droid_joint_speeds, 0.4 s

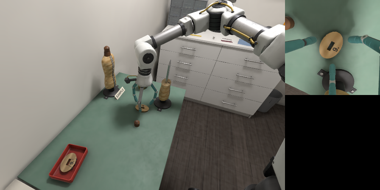R joints 106 59 -124 95 -85 68 -60, 515 -319 33, 0 0 -100, 4 -100 0, 79, tips 0 -46 199, 40 22 200, -39 22 199. Torso joints 338. Base. Camera 376 253 604, 18 -74 -65, -96 -28 5

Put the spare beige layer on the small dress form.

[-0.06, -0.02, 0.00, -0.03, -0.02, -0.05, 0.00, 0.55, 0.000, 0.000, 0.000, 0.000, 0.000, 0.000, 0.000, 0.000, 0.000, 0.000, 0.000, 0.000, 0.000]
